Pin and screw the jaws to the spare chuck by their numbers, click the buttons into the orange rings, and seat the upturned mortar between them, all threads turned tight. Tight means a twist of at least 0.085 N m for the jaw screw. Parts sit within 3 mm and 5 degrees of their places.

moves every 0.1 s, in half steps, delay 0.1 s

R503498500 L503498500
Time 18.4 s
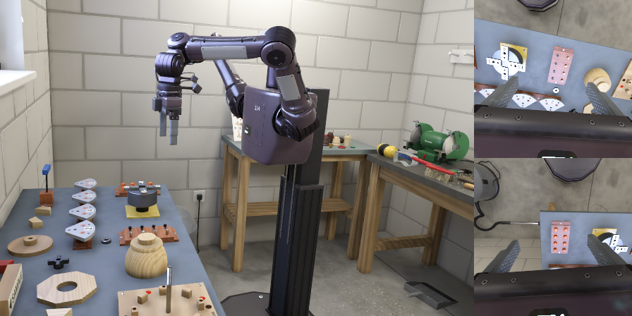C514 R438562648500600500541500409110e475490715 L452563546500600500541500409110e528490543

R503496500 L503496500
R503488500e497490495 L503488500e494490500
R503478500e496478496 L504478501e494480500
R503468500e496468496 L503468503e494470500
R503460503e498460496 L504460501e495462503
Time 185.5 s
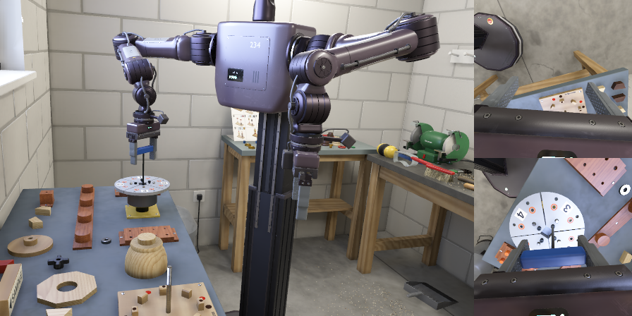C514 R427588575500600500443500418079e398498638 L538575454500600500494500400110e599481488

R500500503500608500500
R500500503500608500500
R501500501500610500500
R501500501500610500500
R501500501500608500500
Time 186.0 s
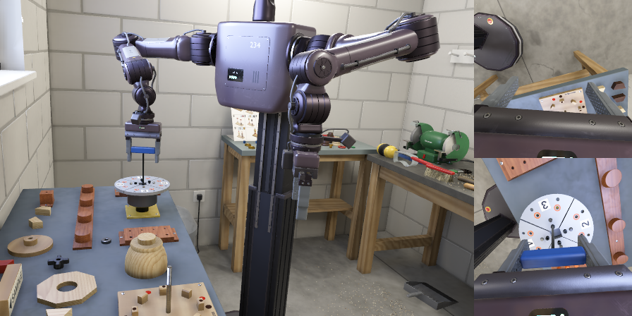C514 R427588575500600500402500518079e398498638 L538575454500600500494500400110e599481488

R500500503500608500500
R500500503500610500500e500500497
R501500501500610500500
R501500501500608500500
R501500501500608500500
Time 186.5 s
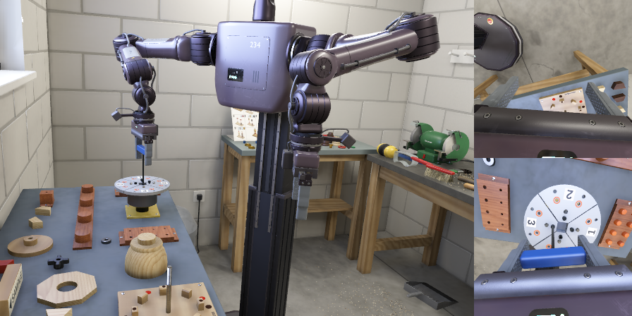C514 R427589575500600500465500594079e398499639 L538575454500600499494500400110e599481488

R501500501500610500500e497496497
R501500501500608500500
R501500501500608500500
R500500503500608500500
R500500503500608500500
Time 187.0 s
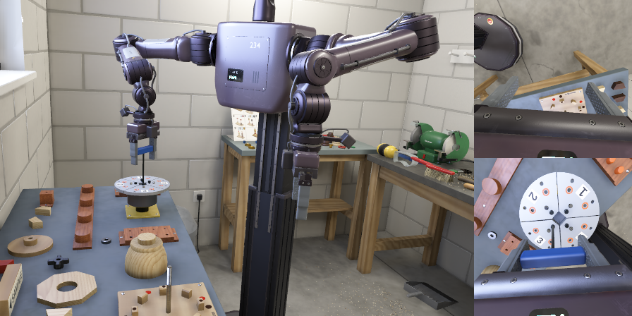C514 R427589575500600500555500584079e398499638 L538575454500600499494500400110e599482488

R500500503500610500500
R500500503500610500500
R500500503500608500500e498496496
R501500501500608500500
R501500501500608500500
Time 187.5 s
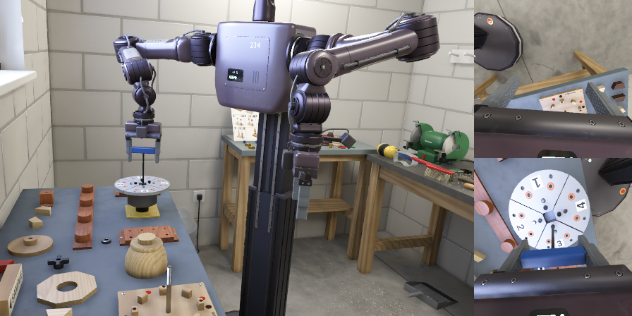C514 R427589575500600500599500485079e398499639 L538575454500600500494500400110e599481488

R500500503500606500500
R500500503500586500500
R500500503500560500500
R500498503499532501500
R500494503
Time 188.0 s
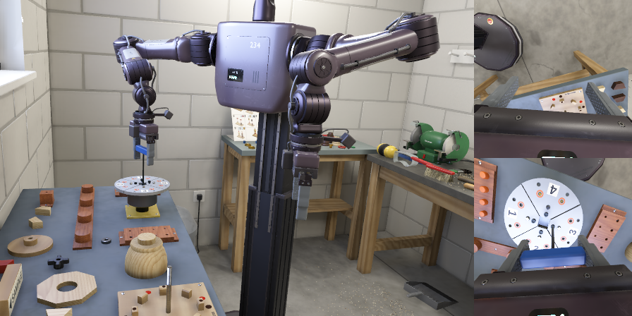C514 R427589575500600500560500420079e399500639 L538575454500600500494500400110e599482488

R500490503500490500500
R501486501500476500500
R501490501500462500500
R501496501500448500500
R501500501500426500500e497494495
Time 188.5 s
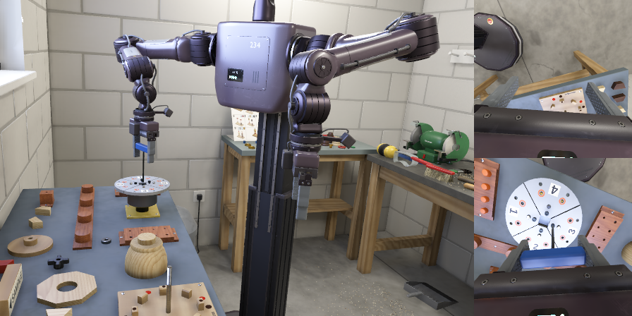C514 R427587575500600500575500433079e399500640 L538575454500600499494499400110e599481488

R500500503500406500500
R500498503500396500500
R500500503500396500500
R501500501500396500500
R501498501500394500500
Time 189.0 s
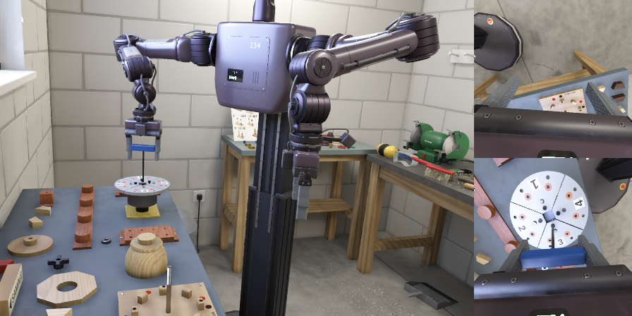C514 R427587575500600500600500508079e399499640 L538575454500600500494500400110e599482488

R501498501500394500500e497496495
R500500503499394501500
R500498503499396501500
R502498504500396500500
R501500501500394500500e497492492
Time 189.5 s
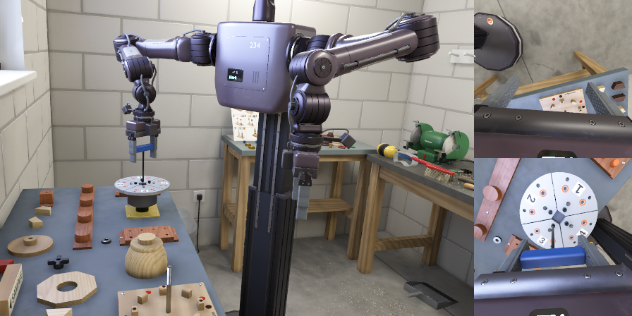C514 R427587575500600500537500593079e398499639 L538575454500600500494500400110e599482488

R501500501500394500500
R500498503500394500500
R500498503500396500500
R500498503500396500500
R500500503500394500500
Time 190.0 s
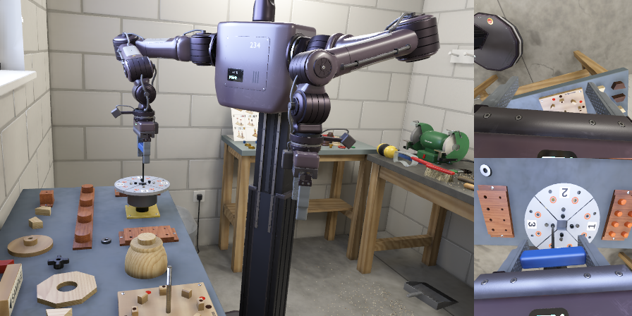C514 R427587575500600501442500581079e398498638 L538575454500600500494500400110e599482488

R500500503500394500500
R501498501500394500500e497494495
R501498501500394500500
R501498501500396500500
R500500503500396500500
